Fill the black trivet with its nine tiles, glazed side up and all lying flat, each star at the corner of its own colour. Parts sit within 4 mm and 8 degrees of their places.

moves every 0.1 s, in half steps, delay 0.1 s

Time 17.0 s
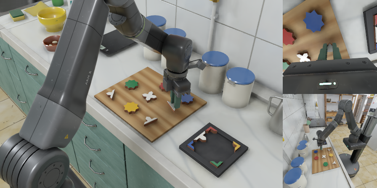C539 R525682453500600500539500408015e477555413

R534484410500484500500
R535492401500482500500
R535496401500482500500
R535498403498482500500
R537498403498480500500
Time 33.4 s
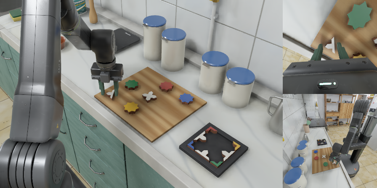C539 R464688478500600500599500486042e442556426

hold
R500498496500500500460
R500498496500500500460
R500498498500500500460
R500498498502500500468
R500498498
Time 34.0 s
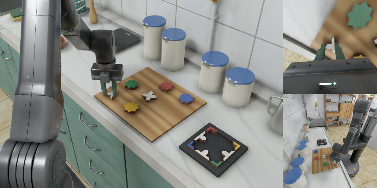C539 R464688478500600500599500486027e442556426

hold
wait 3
R500480498
R504462496
R520458484500496500500
R541468471498490500500
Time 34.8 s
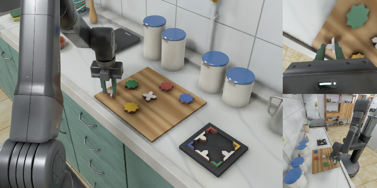C539 R464685478500600501599500486027e442553424

R566478458500484500500
R583484448500478500500
R590490442500476500500
R590496442500476500500
R588498442500478498500
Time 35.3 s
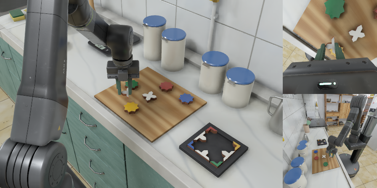C539 R482679467500600500600500502027e452549416

R590498442500478498500
R590498442500476500500
R590498442500476500500
R588498444500478498500
R588498444500478498500
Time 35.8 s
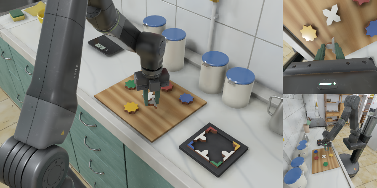C539 R506679452499600500597501524027e466548410

R588500442500476498500
R588500442500476500500
R588498442500476500500
R590498442500478498500
R590498444500478498500
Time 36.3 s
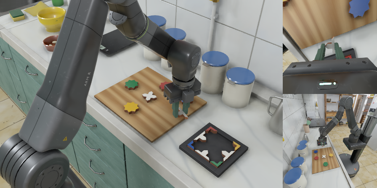C539 R530679437499600501590501544027e480550403

R588500444500476500500
R588502444500476500500
R584506444500478498500
R569510454500482498500
R549512466498488498500
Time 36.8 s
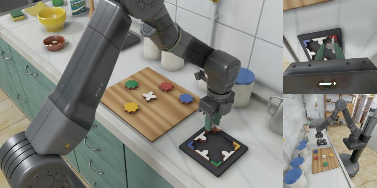C539 R554680422499600501578500562027e494555397

R524514483498494498500
R506514495
R498510500
hold
hold
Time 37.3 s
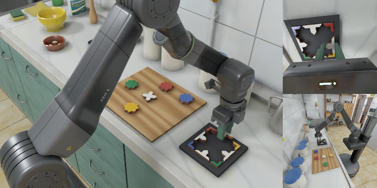C539 R561684418500600500575500567027e499559396

hold
hold
hold
R496498500
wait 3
R498504500502498500500
R500510502
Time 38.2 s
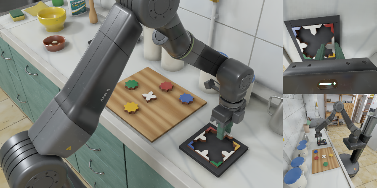C539 R560684418500600500575500566027e499559396

R500518500
R498520500
R498518498
R498510498500500500510
hold
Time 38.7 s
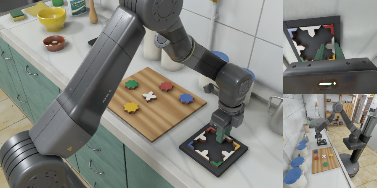C539 R560688418500600500574500567027e501561397

hold
hold
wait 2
R498482500
R496464502
R482454518500508500500
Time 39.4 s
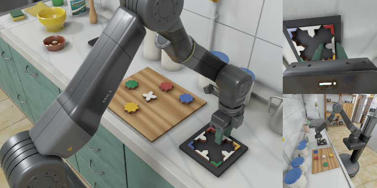C539 R560688418500600500574500567037e501561397

R462458536500518500493
R442466559500530500500
R429478570498536500500
R424490577500540500500
R422496579500540500500
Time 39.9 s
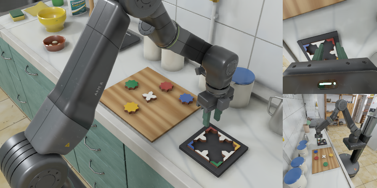C539 R549678430500600500586500551037e490554400

R422498577500540502500
R422498579500540502500
R424498579502540500500
R424500577502540500500
R424500577502540500500
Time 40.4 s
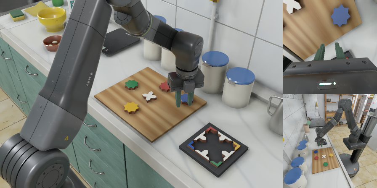C539 R529678451500600500599500517030e478553410

R424500577500540500500
R424502577500540502500
R426506575502538502500
R440512561502532500500
R457514543500524500500
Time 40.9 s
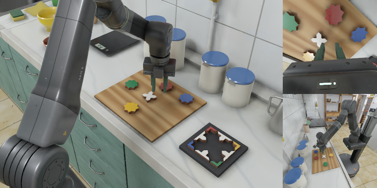C539 R509679472500600500598500480030e467556420

R478508521
R492502505
hold
hold
hold
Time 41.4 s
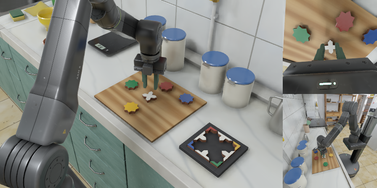C539 R503681478500600500595500470030e464558424

R500498496502502500500
R502498496
R504498496500500500500
hold
hold
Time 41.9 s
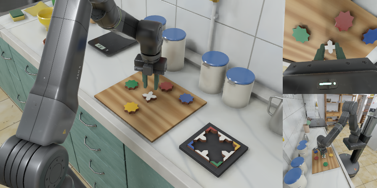C539 R504681478500600500595500469030e464558423

hold
R500518498
R500536498
R500536498
R498522498
R498510498
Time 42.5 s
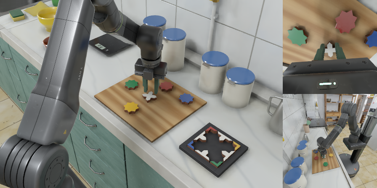C539 R504687478500600500595500469030e465561426

R500504498
hold
hold
R500498496500500500470
hold
hold
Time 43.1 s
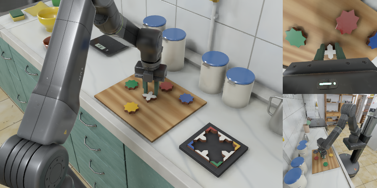C539 R504688478500600500595500469030e465562427

hold
hold
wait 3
R500480498
R502462496500502500500
R516458478502506500500
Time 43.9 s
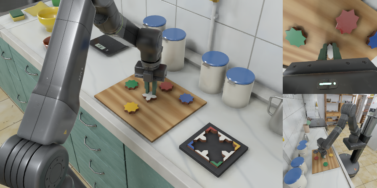C539 R503687478500600500595500469015e465561426

R532466458500510500500
R551476436500514500500
R564484420500518500500
R569492412500520500500
R569496412500520500500
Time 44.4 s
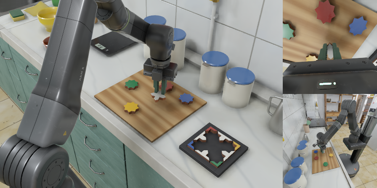C539 R514679466500600500591500460015e470555417

R567498414500520500500
R567498412500520500500
R569500412498518500500
R569498414498518498500
R567498414500520498500
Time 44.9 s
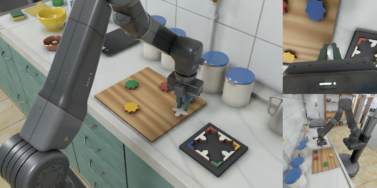C539 R532679443499600501583501444015e481552406

R567498414500520500500
R567502414500520500500
R565506418500520498500
R553510432498516498500
R537512452498510500500
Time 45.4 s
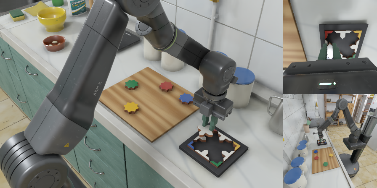C539 R550680420500600501571501429015e492553396

R519514474500506500500
R505514491
R498510498
hold
hold
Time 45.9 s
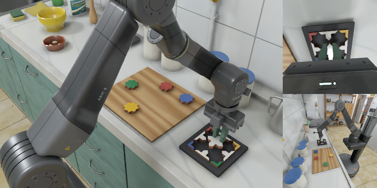C539 R556684413500600500567500426015e497556394

R498498500
hold
hold
R498498500
R496498502
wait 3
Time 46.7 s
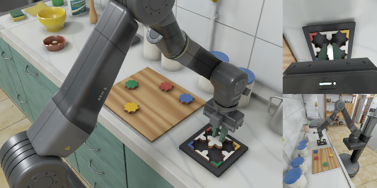C539 R555684414500600500567500426015e497556394

R498504498
R498512498
R498518498500498500500
R498520498
R498516500
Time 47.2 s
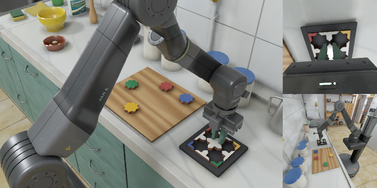C539 R555687414500600500568500426015e498557395

R498510500500500500510
R498504500500500500509
hold
hold
hold
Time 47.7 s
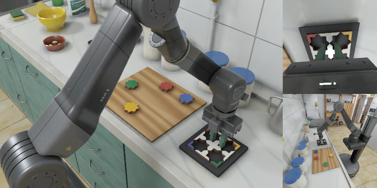C539 R555689414500600500568500426025e499559396

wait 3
R500480498
R496462502
R482454518
R464458538500500500540
R444466559500500500540
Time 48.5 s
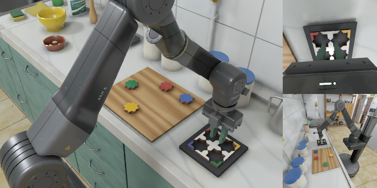C539 R554683415500600500568500426024e495555394

R432476574500500500540
R425488581500498500540
R425496581
R427500581
R427500581
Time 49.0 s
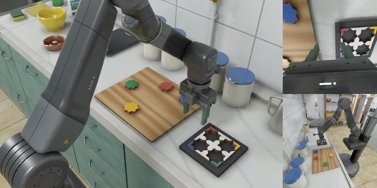C539 R537678435500600500568500427068e483551402

R427500581
R426498579
R426498579500498500500
R427498581
R427498581
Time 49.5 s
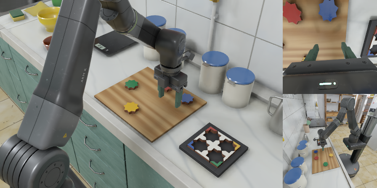C539 R517678456500600500569499427068e471552412

R426498579
R426500579
R426500579502498500500
R427502581
R430506576
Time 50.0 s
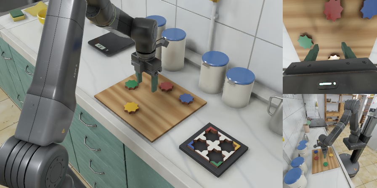C539 R497678478501600500569499428068e460556422

R443512563
R459514543500498502500
R478508521
hold
hold
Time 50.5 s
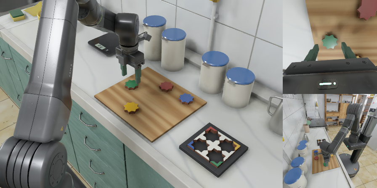C539 R484681493500600499570499429068e453562430

hold
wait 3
R502498496
hold
hold
hold
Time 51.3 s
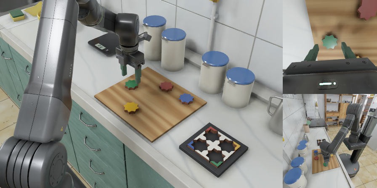C539 R484681493500600500570500429068e453561430

R500514498
R500530498
R500532498
R500522496
R500510496
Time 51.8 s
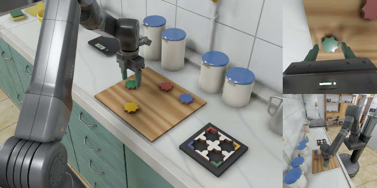C539 R484686493500600500570500429068e454564432

R500504496
R500502498
R500500498500500500460
R500498498500500500460
R500498498502500500460
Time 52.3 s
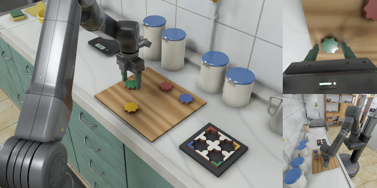C539 R484688493500600500570500429068e454565433

hold
R500498496500500500460
R500498496500500500490
R500498498500500500490
R500498498500500500490
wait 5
R500480498
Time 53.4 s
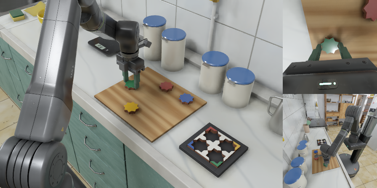C539 R484688493500600500570500429052e454565433

R503462494500502500500
R514458478500504500500
R529466456500506500500
R545476435500508500500
R555484419500510500500
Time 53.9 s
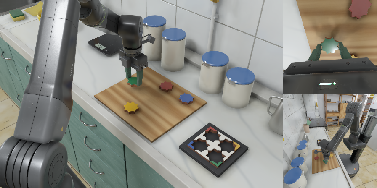C539 R489680487500600500568500426052e455560428

R561490413500512500500
R562494410500512500500
R562498410500512500500
R563498412500512498500
R561498413500512498500
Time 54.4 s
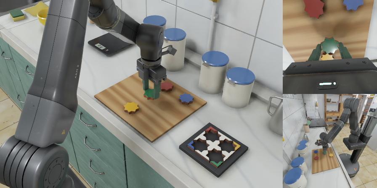C539 R505679464500600500559501419052e464552417

R561498413500512500500
R560500411498512500500
R563498412498512500500
R561498413500510500500
R560498411500510498500
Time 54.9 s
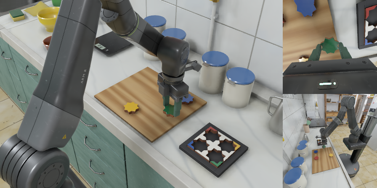C539 R522679441500600500550500413052e474549406

R560498411500512498500
R561498413500512500500
R561498415500512500500
R561498413498512498500
R561502413498512498500
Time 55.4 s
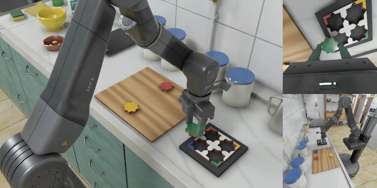C539 R538679418500600501541501409052e484548395

R559506417500512500500
R549510430500510500500
R533512450
R517514474500502498500
R505516491
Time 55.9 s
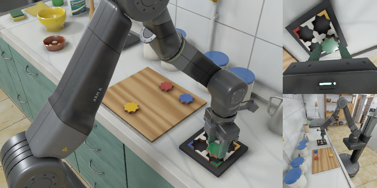C539 R551682400500600500533500406052e495551386

hold
R496502500
hold
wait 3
R498498502
R496498502
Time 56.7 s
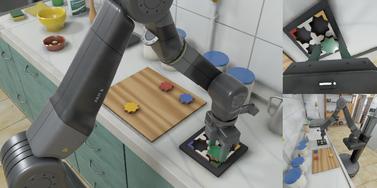C539 R551683400500600500533500406052e495551387

hold
hold
hold
R498504500
R498510500
R498514500
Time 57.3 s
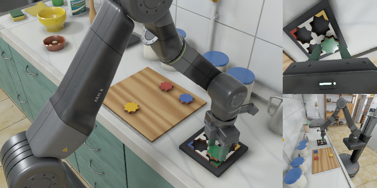C539 R551684400500600500533500406052e495552387

R498514498
R498512498
R498508498500500500510
R498502500
hold
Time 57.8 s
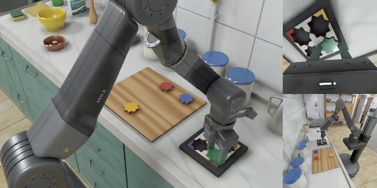C539 R551687400500600500533500406052e497553388

hold
hold
hold
R500482500
R498464502
R488458521
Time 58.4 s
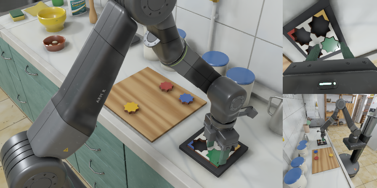C539 R551685400500600500533500406062e497553388

R479464549500500500506
R470476576500498500500
R466484594500496500500
R461492601
R461496603500498500500
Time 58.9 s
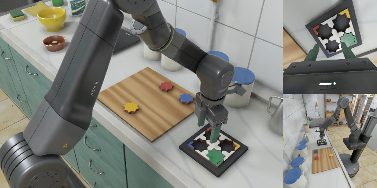C539 R545678418500600500534500406068e489550393

R461498601500496500500
R461498601
R461500601500496500500
R461498603
R463498603502496500500
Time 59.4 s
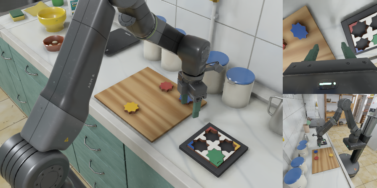C539 R535678445501600499537499407068e482553406

R463498601
R461500599502498502500
R461500601502496502500
R463502601500496500500
R465506597
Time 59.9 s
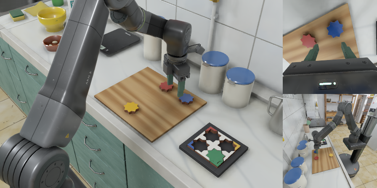C539 R525678473500600500540500408068e476560419

R469512580502498500500
R478514557
R489508527
R497502508
hold
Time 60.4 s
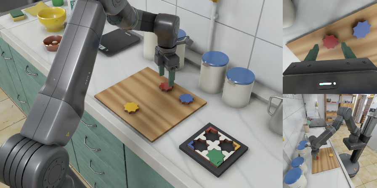C539 R519681489500600500541500409068e472568429

hold
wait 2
R501498494
hold
R502498496
hold
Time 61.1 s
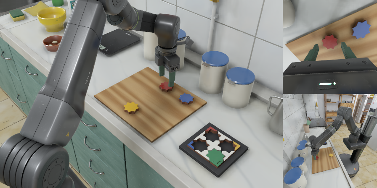C539 R519681489500600500541500409068e472568429

hold
R500516496500498500500
R500530496
R500532498
R500520498
R500512498
